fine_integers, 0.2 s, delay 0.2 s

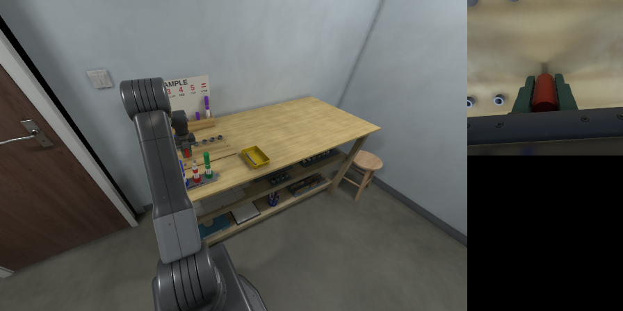R 660 -138 863, 1 0 -100, -2 -100 0, 26. Base. Camera -92 -39 1471, 67 -35 -65, -46 -89 0
66002,-13828,86328,-31399,354,-208,2599,0,0,0

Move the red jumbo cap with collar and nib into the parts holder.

66838,-13819,84122,-31400,359,-308,80,-2,-4,2
